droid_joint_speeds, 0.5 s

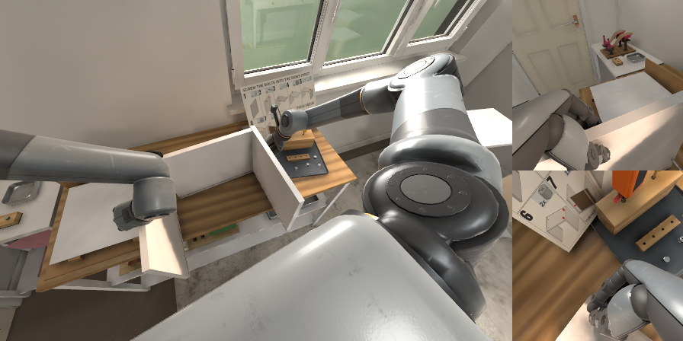R joints 67 76 -110 81 -52 27 -94, 567 -303 907, 24 77 -59, 14 -63 -77, 0, tips 16 43 121, 24 53 125, 6 52 125, -14 62 120. L joints 112 42 -123 118 -108 78 12, 451 154 1015, 42 -8 -91, -10 -99 4, 12, tips 17 -33 123, 25 -61 124, 6 -61 124, -14 -61 121. Torso joints 767. Base. Head -29 55. Camera 114 -34 1515, 50 -27 -82, -48 -88 0

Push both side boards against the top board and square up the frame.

[0.00, 0.01, 0.00, 0.01, 0.00, 0.00, 0.00, 1.00, 0.000, 0.000, 0.000, 0.000, 0.000, 0.000, 0.000, 0.000, 0.000, 0.000, 0.000, 0.000, 0.00, -0.06, 0.02, -0.02, 0.03, 0.06, 0.02, 1.00, 0.000, 0.000, 0.000, 0.000, 0.000, 0.000, 0.000, 0.000, 0.000, 0.000, 0.000, 0.000, 0.000, 0.000, 0.000, 0.000, 0.00, 0.00]
